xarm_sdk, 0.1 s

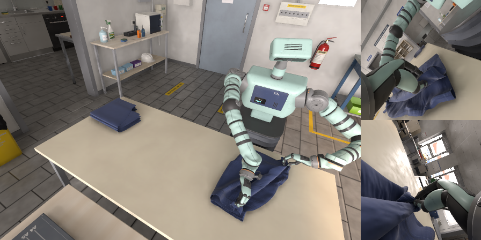R 710 42 44, 46 -21 -86, 86 35 38, 0, tips 16 37 103, 19 48 106, 6 43 104. L 354 207 54, 4 -43 -90, -8 90 -43, 0, tips 14 -36 102, 18 -49 105, 3 -47 104. Base. Camera 1228 6 811, -71 -38 -60, -50 86 5
right.set_servo_cartesian([710.4, 41.7, 44.3, 156.4, 20.3, 103.7])
right.set_gripper_position(0)
right.move_thumb(15.9, 36.7, 103.0)
right.move_index(19.1, 47.6, 105.6)
right.move_middle(6.4, 42.7, 103.5)
left.set_servo_cartesian([353.7, 206.6, 53.9, -154.6, -0.1, -174.8])
left.set_gripper_position(0)
left.move_thumb(13.7, -36.2, 102.3)
left.move_index(17.9, -48.8, 104.9)
left.move_middle(3.5, -47.5, 104.4)
base.move(0.0, 0.0, 0.0)

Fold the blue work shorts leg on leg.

right.set_servo_cartesian([710.8, 42.3, 39.6, 155.9, 22.1, 104.1])
right.move_thumb(18.1, 68.7, 82.6)
right.move_index(15.6, 22.4, 91.2)
right.move_middle(3.9, 34.9, 98.6)
left.set_servo_cartesian([354.7, 212.0, 38.3, -154.4, 0.1, -174.5])
left.move_thumb(18.3, -66.4, 83.0)
left.move_index(16.0, -25.0, 92.4)
left.move_middle(4.1, -36.8, 98.9)
